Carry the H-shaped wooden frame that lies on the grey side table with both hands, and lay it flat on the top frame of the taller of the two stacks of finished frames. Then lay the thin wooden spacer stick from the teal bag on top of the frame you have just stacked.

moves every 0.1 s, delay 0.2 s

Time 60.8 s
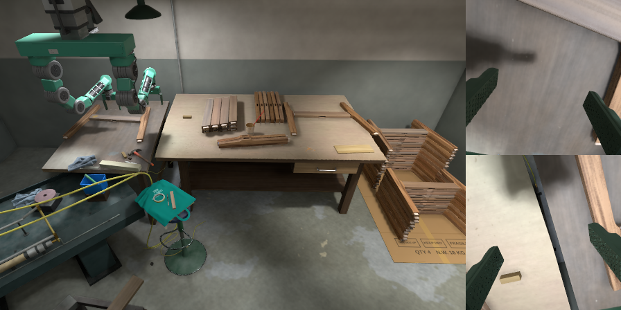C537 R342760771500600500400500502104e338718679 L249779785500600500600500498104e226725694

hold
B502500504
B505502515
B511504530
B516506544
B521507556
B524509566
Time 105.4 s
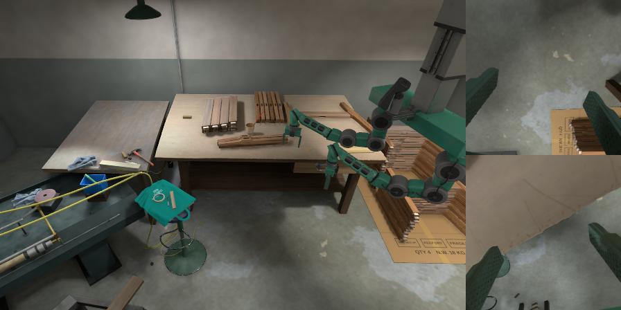C537 R606800683500600499595500468104e689758643 L645801581500600500533500594104e722764534

B545478517
B550476518
B554474520
B556473521
B559472522
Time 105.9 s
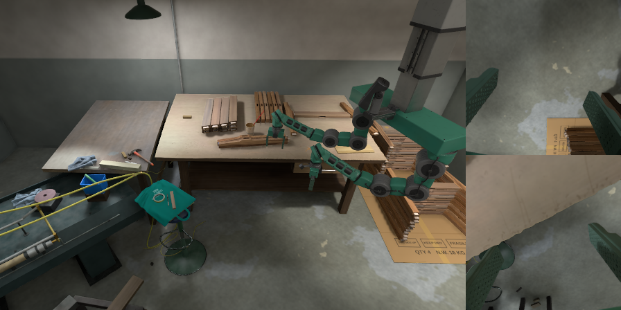C537 R571800678500600499597500474104e660758644 L617801579500600500527500596104e700764537

B563471523
B565470523
B567468524
B567468525
B567468525
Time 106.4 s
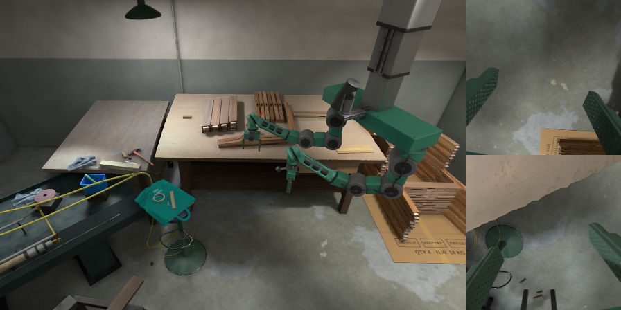C537 R527800668500600499598500482104e619758642 L581801574500600500519500598104e668764539

B568468525
B567469524
B568469524
B565469524
B564470524
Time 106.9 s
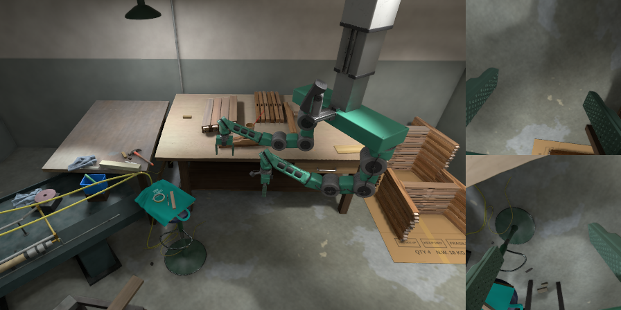C537 R479800654500600499600500491104e574758636 L542801565500600500510500600104e632764537

B560471522
B558472521
B554474520
B552476519
B547478517
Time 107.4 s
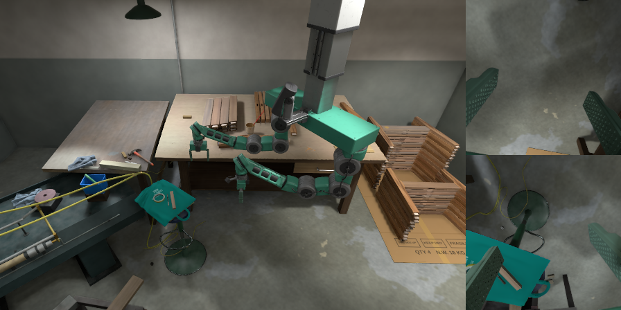C537 R438800637500600499600500500104e533758627 L507801553500600500501500600104e599764533

B542480516
B537482514
B532484511
B527487509
B521490508
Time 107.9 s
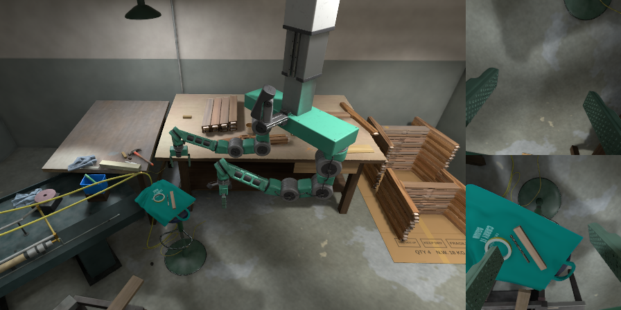C537 R409800622500600499600500506104e503758618 L483801543500600500496500600104e575764529

B515493506
B509495504
hold
hold
hold
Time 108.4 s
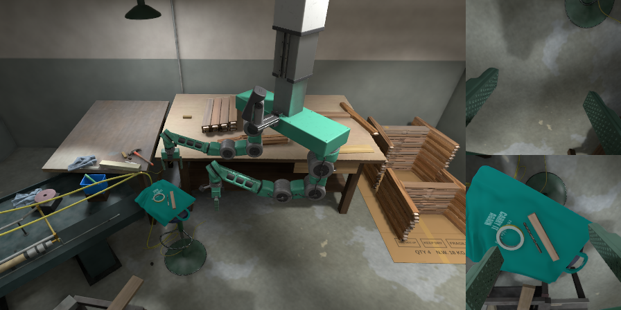C537 R398800616500600499600500508104e491758613 L474801539500600500493500600104e565764526

hold
hold
R499505496500499500460
R499513492500498500460
R497525486500496500460
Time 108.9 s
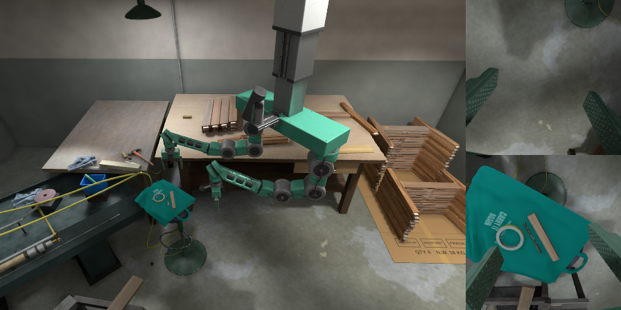C537 R399800617500600499600500508104e491758613 L475801539500600500493500600104e565764526

R496534481500494500500
R495543478500493500460
R495546477500493500460
R496548478500494501460
R496547479500494501460
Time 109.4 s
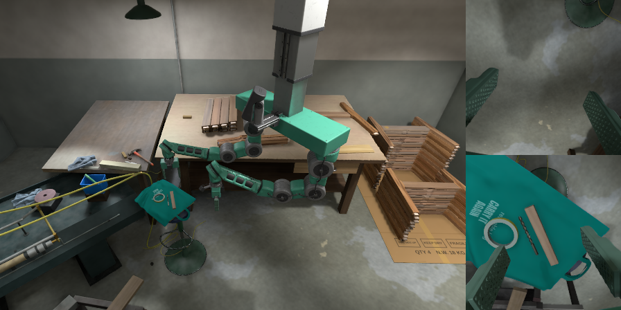C537 R397817608501600499599499517081e490763611 L475801539500600500493500600104e564764526

R496545481500494501466
R496541483500495500500
R497531487500497501500
R498520492500498501500
R499509496
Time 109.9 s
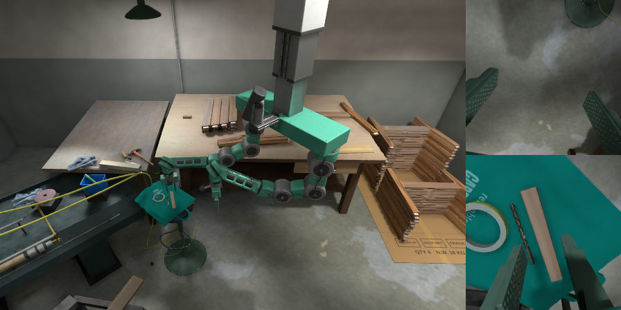C537 R395840598501600500596499527036e488769608 L475801539500600500493500600104e564764526

hold
hold
hold
hold
hold
hold
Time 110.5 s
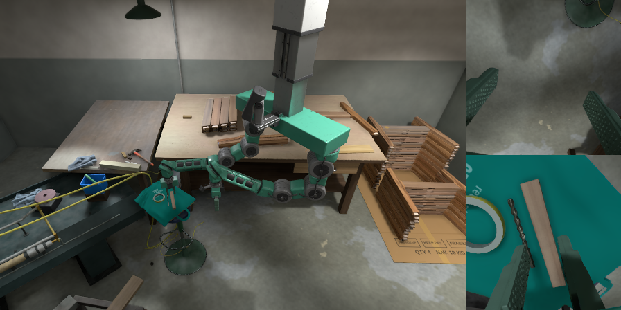C537 R394843596500600500596500528033e488770607 L475801539500600500493500600104e564764526

hold
R500499500
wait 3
R501503499
R502507497
R502512494
R502515493
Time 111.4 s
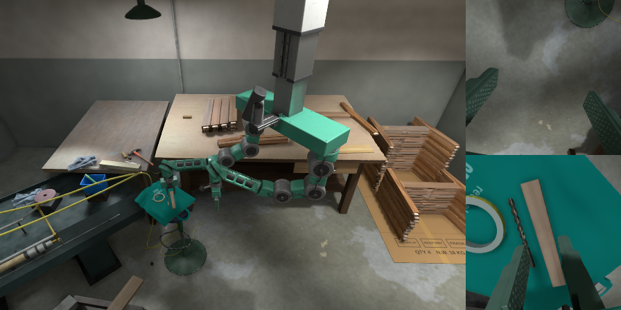C537 R394843596500600500596500528033e488770607 L475801539500600500493500600104e564764526

R503517494
R502517496
R501516498
R500513499
R500509500
